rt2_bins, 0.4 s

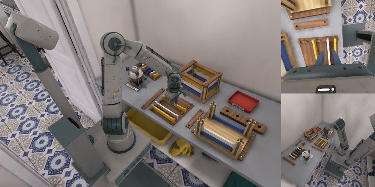R 416 -101 131, -1 -1 -100, -100 5 1, 26. Base. Camera -205 -549 975, 47 55 -69, 67 -73 -13

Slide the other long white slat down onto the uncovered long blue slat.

0 131 173 94 129 127 126 195 128 128 128
